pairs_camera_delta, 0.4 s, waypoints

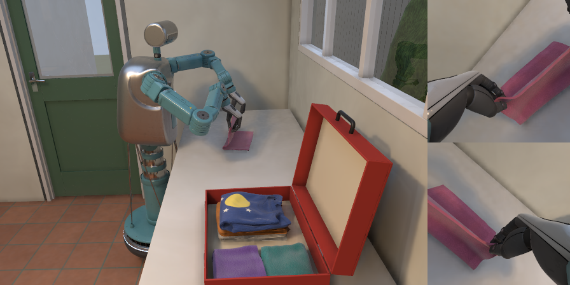R 95 -70 1833, -15 90 41, 97 21 -12, 0, tips 16 38 125, 23 50 125, 5 51 126. L 132 -160 2051, -15 90 40, -97 -21 10, 0, tips 16 -41 123, 24 -55 125, 4 -52 124. Base. Camera 749, -5 -92 -38

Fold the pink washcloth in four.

R: position x=+9 y=-3 z=-4 rotation rx=+1.4 ry=-3.2 rz=+5.3 thumb thumb_x=+2 thumb_y=+28 thumb_z=-12 index index_x=-4 index_y=-17 index_z=-8 middle middle_x=+0 middle_y=-7 middle_z=-5 | L: position x=+10 y=-4 z=-3 rotation rx=+1.3 ry=-4.9 rz=+4.5 thumb thumb_x=+2 thumb_y=-20 thumb_z=-8 index index_x=-4 index_y=+15 index_z=-6 middle middle_x=+0 middle_y=+6 middle_z=-3 | base forward=+0 left=+0 turn_left=+0.0
